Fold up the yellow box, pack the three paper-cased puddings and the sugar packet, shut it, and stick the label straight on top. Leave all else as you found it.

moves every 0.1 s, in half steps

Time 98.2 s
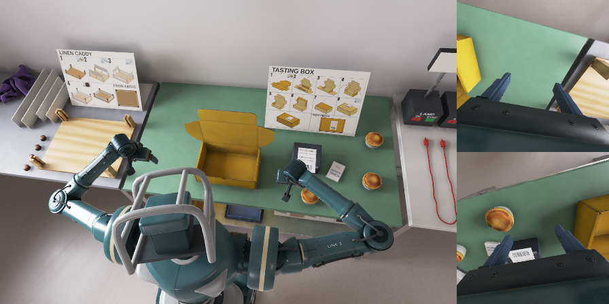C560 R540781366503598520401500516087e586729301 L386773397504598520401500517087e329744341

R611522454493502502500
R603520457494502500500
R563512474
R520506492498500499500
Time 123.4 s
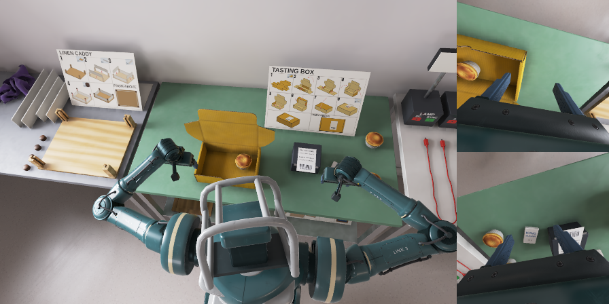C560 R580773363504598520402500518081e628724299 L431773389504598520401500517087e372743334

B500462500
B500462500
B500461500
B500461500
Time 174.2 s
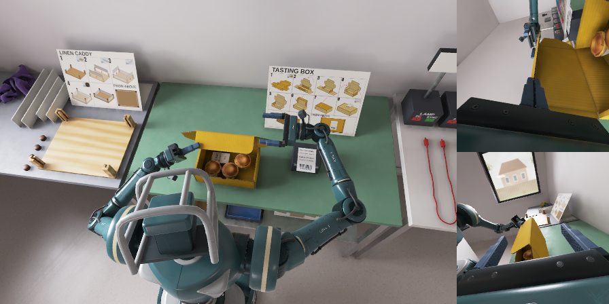C560 R509738408401500517517500599110e577744325 L448754402593477528508588546002e347782332

L503516531562498487500e612588490
L505514534562498487500e608562508
L506512534562498487500e599540526
L507508528551498489500e574520530
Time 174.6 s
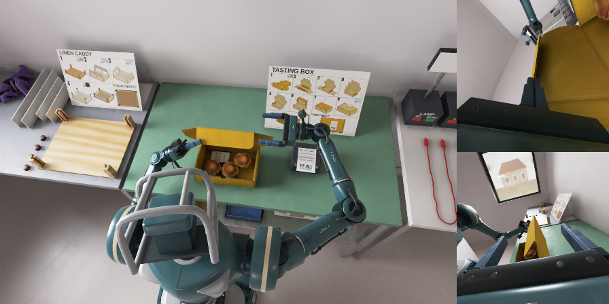C560 R509738408401500517517500599110e577744325 L450757410591460513514558580002e370796334

L504502512526498493500
L500494500496498499500
L499488491466498505500
L499482487446500508500
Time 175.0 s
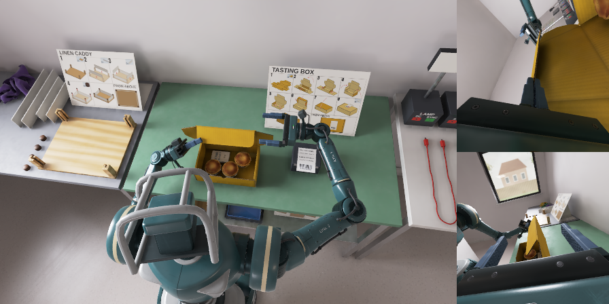C560 R509738408401500517517500599110e577744325 L450756409591464518512567573002e370796335

L499478485442502508500
L499478487442502508500e406436512
L500476489441502510500
L502472490441504510500
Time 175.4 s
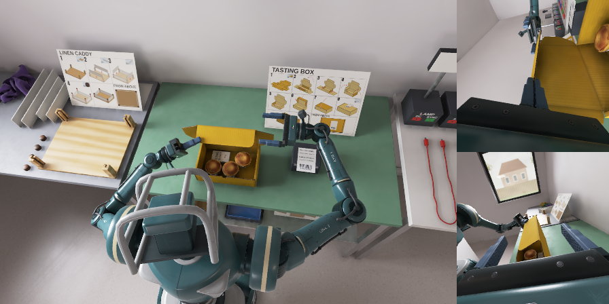C560 R509738408401500517517500599110e577744325 L450751407593483531506593535002e349781337

L503472492441504510500
L501472498443502509500
L500472500446502508500e465386538
L499474502452502508500e482422525
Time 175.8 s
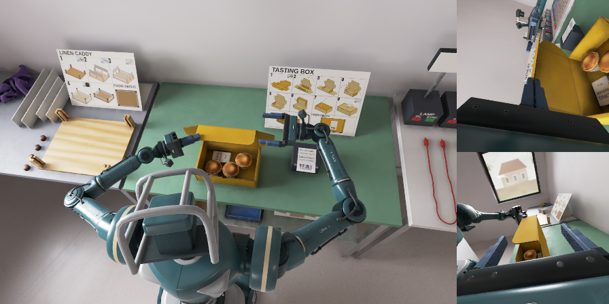C560 R509738408401500517517500599110e577744325 L449745407594504534499600493002e336753347

L499482502470500506500e495462513
L502494501489500500500e500492504
hold
hold
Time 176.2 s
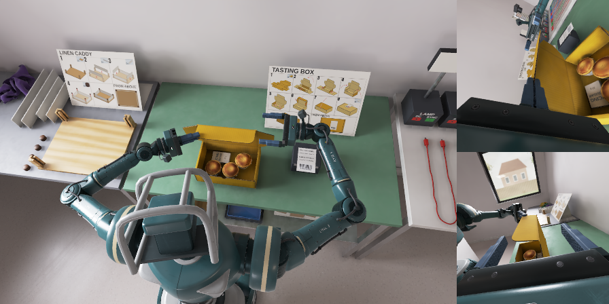C560 R509738408401500517517500599110e577744325 L449744407594508534497599484002e335748348

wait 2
L501498498
L501498498500500500540
L501498498500500500540
L500498500501500498540
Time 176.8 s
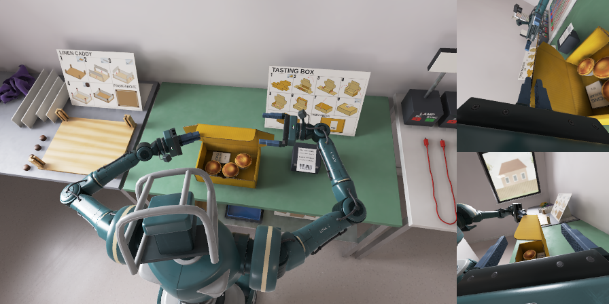C560 R509738408401500517517500599110e577744325 L449743407594508534497599484014e335748348

L500500500501500498540
L502502501500500500540
L502500501500500500540
L500500500500500500540
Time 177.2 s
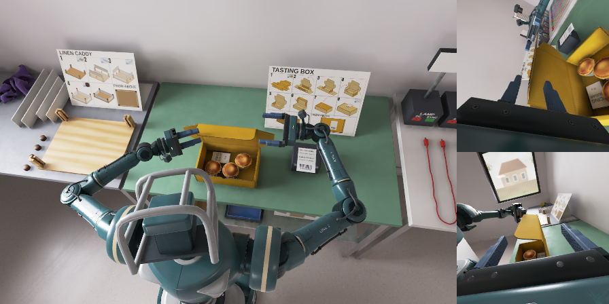C560 R509738408401500517517500599110e577744325 L449744407594508534497599485050e335748348

L500500500500500500540
L500500500500500500540
L500500500500500500540
L500500500500500500533
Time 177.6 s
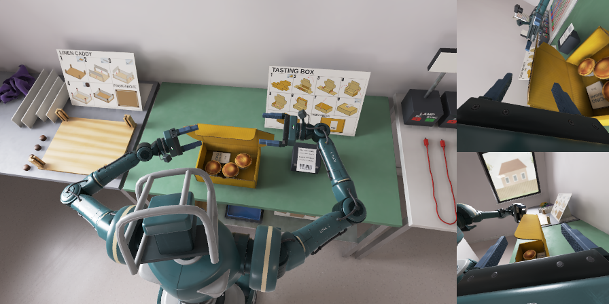C560 R509738408401500517517500599110e577744325 L449744407594508534497599485086e335748348

hold
hold
hold
hold
hold
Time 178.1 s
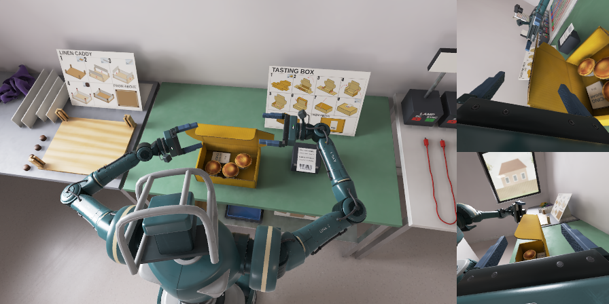C560 R509738408401500517517500599110e577744325 L449744407594508534497599485110e335748348

L483502500492508499500
L454504498479520499500
L434502495471528498500
L449496500459526496500
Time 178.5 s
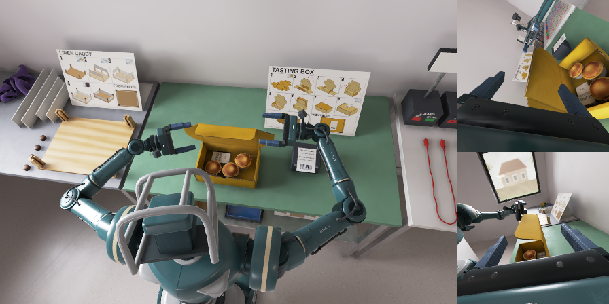C560 R509738408401500517517500599110e577744325 L441744406597511521495596472110e334751344

L478492513444520494500
L499490525436516495500
L507490528433512497500
L507488528433512497500
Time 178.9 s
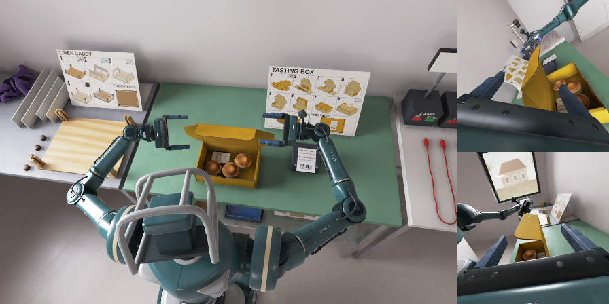C560 R509738408401500517517500599110e577744325 L439742411599512503493573432110e339752352

L507488528434512495500
L509488529434512495500e540510541
L509488529433512497500e549524540
R498520506 L508494531435510497500e553532535
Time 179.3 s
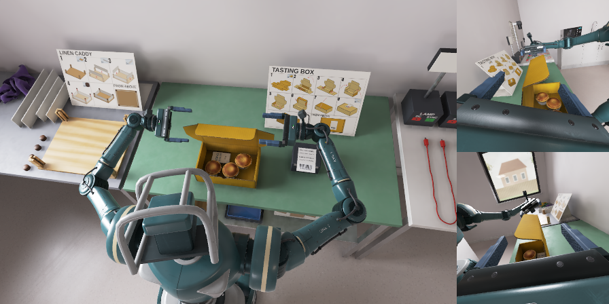C560 R509738408401500517517500599110e577744325 L440739417599506488487530406110e348754361

R496548518 L510506531439510497500e553530530
R495568524 L515540529458506497500e548536520
R495572524 L520582527482502498500
R496552518 L515580516
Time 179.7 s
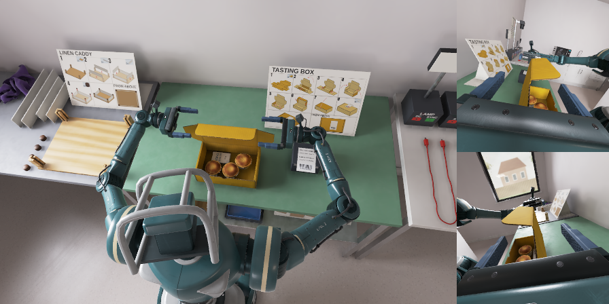C560 R508751412401500517517500599110e573750329 L443748423598499482482500402110e359762366

R499522508 L506538507
R500504500
hold
hold
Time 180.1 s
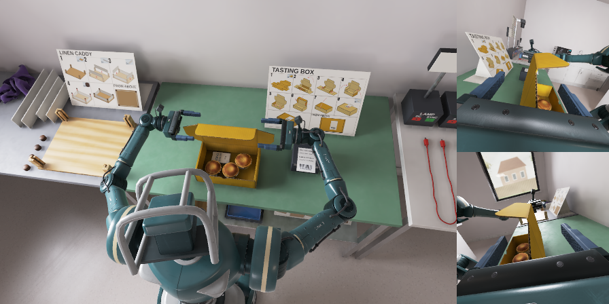C560 R508754413401500517517500599110e572751329 L444753424598499483483500402110e360764366

hold
R497498501 L504498501
R478494507 L521494501
R459490506 L539490497497500501500
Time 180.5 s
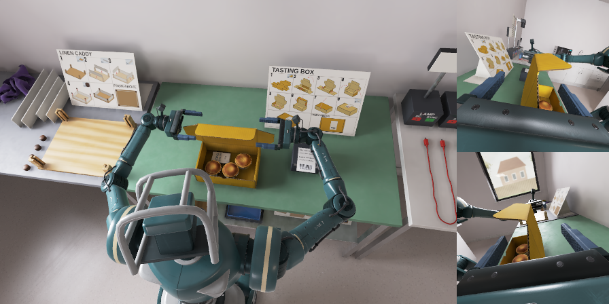C560 R505753414401500517517500599110e571751330 L447752424598499483483500402110e361764366

R459490485496500500500 L534490476495502502500
R465490462491502501500e521494472 L519490454493500502500
R462490454490500503500e522492470 L519488443491500501500
R449488458490498503500 L530486443491500501500
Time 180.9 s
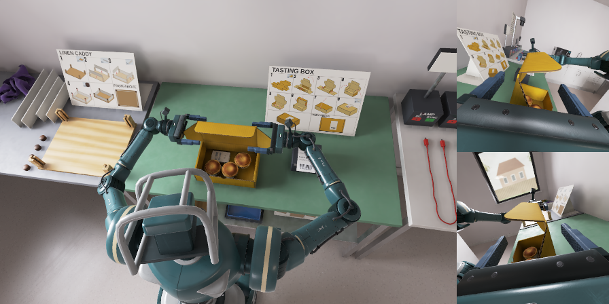C560 R497751407401500517517506598110e574750326 L452750415598500482483494402110e358765364

R445488471490500503500 L541486453491500501500
R445486482490500503500 L545484465491500501500
R444488494 L550488474494502500500
R447494500 L549496482
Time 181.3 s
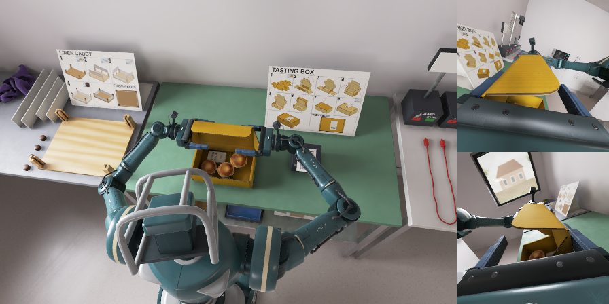C560 R485749404402500518517511598110e574750327 L462748408598500483483488402110e359765363

R463506484511500498500 L529508472511502498500
R482518463525500494500 L506516460527500495500
R489524453532498495500 L494522453533500493500
R489528455534498495500 L493526455533502493500e479518471
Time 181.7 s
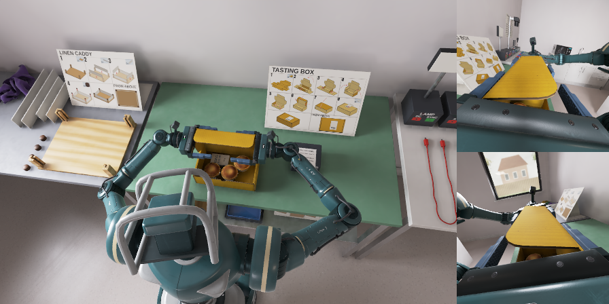C560 R482752396402500518518493598110e575753323 L463752400599499483483507402110e357769360

R489532460534498495500 L496532458532502495500e481516472
R489534460532498495500 L496534460532500495500e486522469
R490538462532498495500 L496538460532502495500
R490540464532498495500e502518477 L496540464532502495500
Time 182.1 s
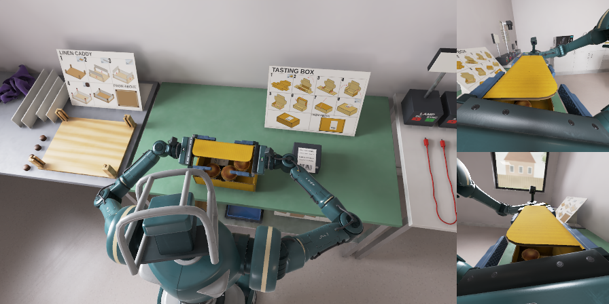C560 R480759388402500518517467593110e576758317 L462759391599500483484532407110e353773353

R490544469530498494500 L497544467532502495500
R491544471527496495500 L498544471527502495500
R494530483516496497500 L500528483516504497500
R498514493 L500512494
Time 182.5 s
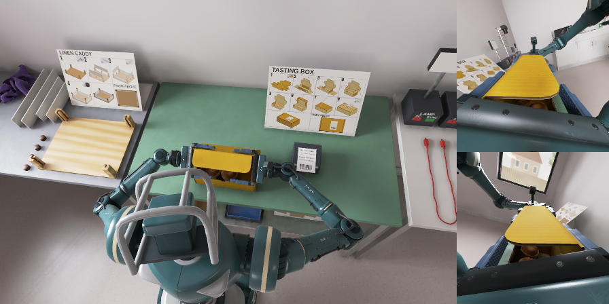C560 R479766383402500518516451586110e576762312 L461765387599500483485548414110e352778346

R514506492491498501500 L487504500491502501500
R526502488477498504500 L473500498480502503500
R526492488464498506500 L473490498466502506500
R521486491454498509500 L479486499454502509500
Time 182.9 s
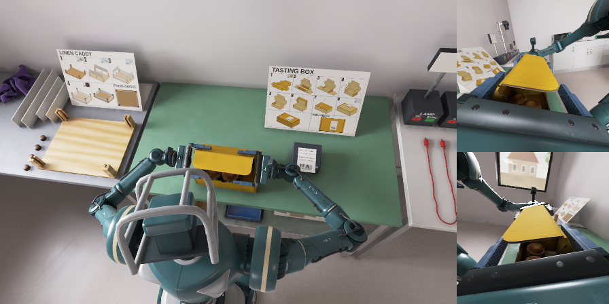C560 R483765381401500517516470594110e578759310 L456764386598500482483530406110e349775345

R515484493450500509500 L485484499450500509500
R512484496448500508500 L487482500450500509500
R511484498448500508500 L489484502450500509500
R510486502452500508500 L492486504452500508500
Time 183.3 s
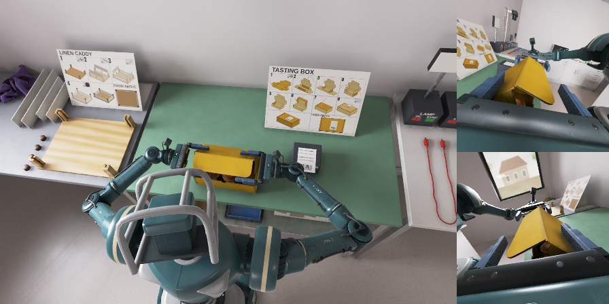C560 R486761380401499517517509598110e581754308 L453760387598500483483491402110e344770346

R506494502471500504500 L497492503471500504500
hold
hold
hold
R512506485503502499474 L495506490502502501474
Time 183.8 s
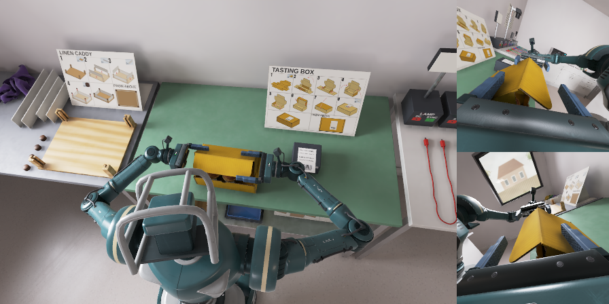C560 R486760381401500517517517597110e581753309 L453760387598500482483483403110e344768347

R519512473504502500500 L492512480504502500500
R514522480510502495500 L495522485513502499500
R505530493515500493500 L499530497517502500500
R501524503510500495500 L499522502513500500500
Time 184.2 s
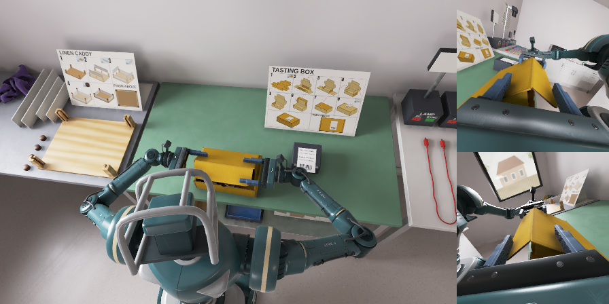C560 R489764377402501518518509598084e582753304 L452764384598501481481491402084e343770344

L500508500
R500504500501500498500
hold
hold
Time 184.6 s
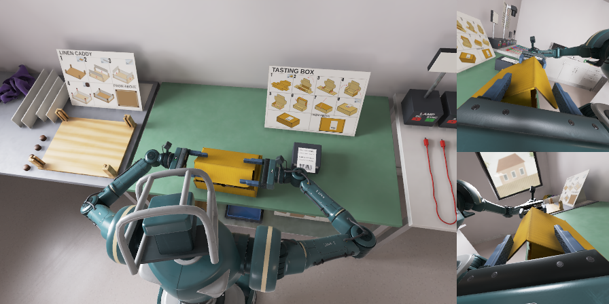C560 R489766377402501519519507598084e582754304 L452765384598501481481493402084e343770344

L503486492500502500500
L505478487
L504492484
R501500498 L499510485
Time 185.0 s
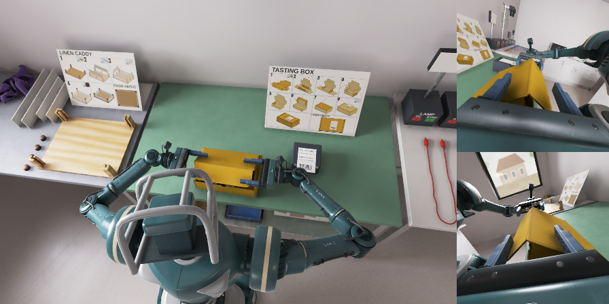C560 R489766377402502519519507598084e582754304 L453763382598501480480493402084e343769344

R502492490 L497512490
R501486479500502500500e511480483 L499508497
R501494479 L499506497
R499508485 L499506497
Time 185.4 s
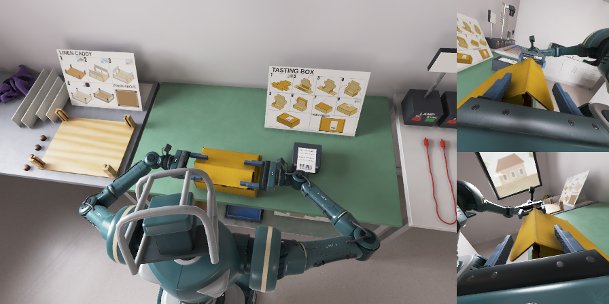C560 R489764374402502520520507598084e584751301 L453764380598501480480494402084e342770342

R498510493
L500502500
hold
hold
hold
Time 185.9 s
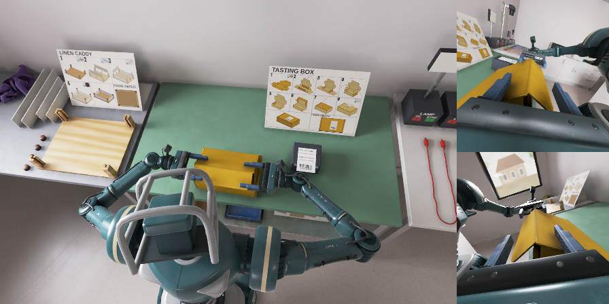C560 R489765373402501520520506598084e584751300 L452765380598501480480493402084e342770342

R500514506523500489461 L502512507527502502461e504500506
R500526513549502478500 L503522516555500501500e508504507
R500530513557504474500 L503524516562498499500
R500526511554504475500 L503522510559496501500
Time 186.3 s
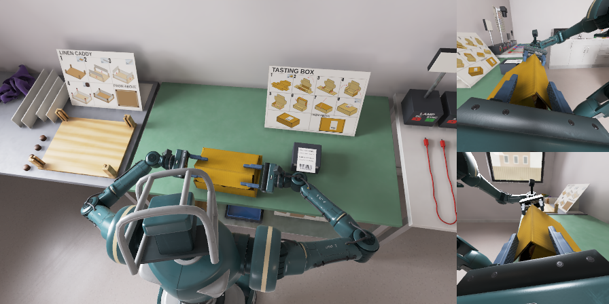C560 R489770375403509523520470593057e583753300 L453769383598509482480530407056e343771343

R500520506546504479500 L501518503551496502500
R500518500537504482500 L500514500540496500500
R499516497526504486500 L501512498530496500500
R498514499519504490500 L501512498521496501500
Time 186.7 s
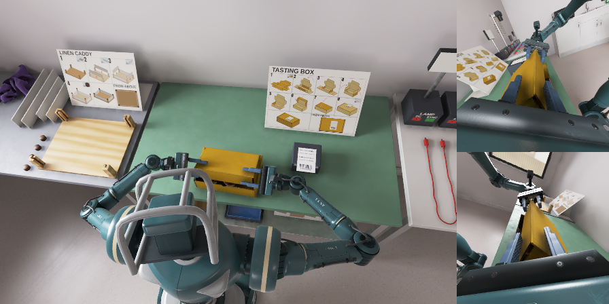C560 R489773375405514529517445582046e583754298 L453772382598514488483555418045e343772340

R499514497511502493500 L500514496510498502500
R500516496502502494500 L500516496503498503500
R500518496498504493500 L500516494500496504500
R500516496498506493500 L500514494500494506500
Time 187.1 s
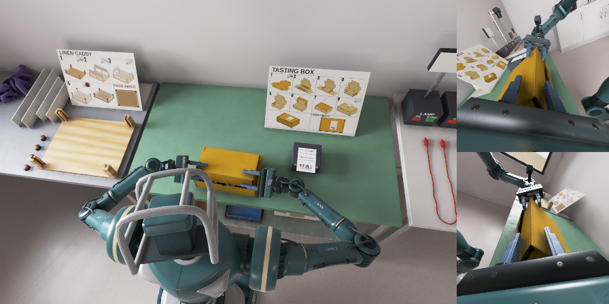C560 R488776373407517532516442580046e584753297 L453776381598517491483557420045e342772339

R499512497 L500508496
hold
L499500502
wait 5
L502502501
